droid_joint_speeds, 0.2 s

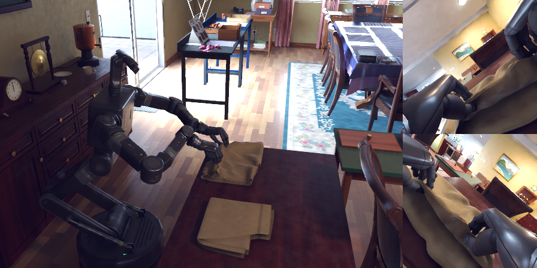R joints 76 37 -74 113 23 -78 71, 576 -98 51, 29 3 -96, 96 6 29, 0, tips 17 47 120, 21 62 126, 4 58 125, -13 54 122, -28 55 109. L joints 69 39 -76 108 -5 -51 77, 622 67 55, 60 -19 -78, -74 23 -63, 0, tips 16 -39 125, 21 -53 126, 9 -52 127, -13 -47 122, -27 -49 110. Torso joints 183. Base. Camera 625 -1789 1026, -6 90 -44, 100 7 0

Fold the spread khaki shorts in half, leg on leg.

[-0.16, 0.15, -0.06, 0.27, -0.48, 0.17, 0.13, 1.00, 0.000, 0.000, 0.000, 0.002, -0.006, 0.002, 0.000, 0.000, 0.000, 0.000, 0.000, 0.000, 0.000, 0.000, 0.000, -0.16, 0.05, 0.06, -0.01, -0.33, 0.22, 0.15, 1.00, 0.000, 0.000, 0.000, 0.000, 0.000, 0.000, 0.000, 0.000, 0.000, 0.000, 0.000, 0.000, 0.000, 0.000, 0.000, 0.000, 0.000, 0.000, 0.00]
